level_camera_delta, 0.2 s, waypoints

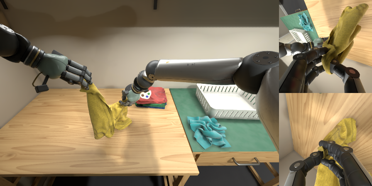R -85 447 529, -48 81 33, 41 54 -74, 0, tips 0 -9 143, 23 -5 144, 0 9 149, -23 -6 144. L -201 237 391, 62 72 33, -79 53 33, 0, tips 0 4 142, 23 -3 144, 0 -12 147, -23 -3 144. Base. Head 2 36. Camera 623, 0 59 81, 100 0 0

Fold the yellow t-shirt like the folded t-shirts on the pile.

R485531486498505498500t500510495i500500500m500486494r500500500 L500469503494485498500t500495498i500501499m500509497r500500500 B500500500 E500501
